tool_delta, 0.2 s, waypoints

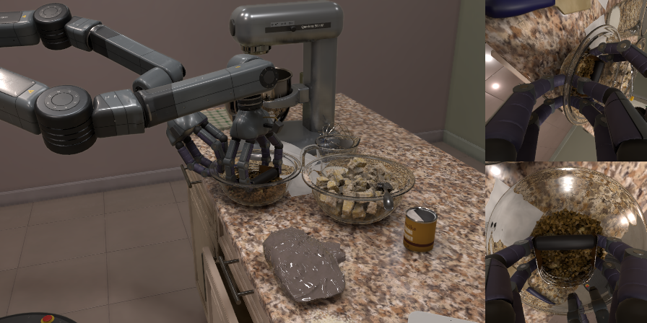R 14 536 1151, 6 100 -5, -65 0 -76, 98, tips 22 -60 176, 22 57 176, -22 58 176, -22 -59 176. L -81 524 1186, 61 76 -22, 71 -65 -26, 1, tips 22 12 175, 22 -8 175, -22 -8 175, -22 13 175. Camera 1509, -2 40 92, 100 4 0

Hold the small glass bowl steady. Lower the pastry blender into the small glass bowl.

R500500500500500500515t500492500i500510500m500510500r500492500 L500501499499500500499t500485493i500524487m500525486r500475488
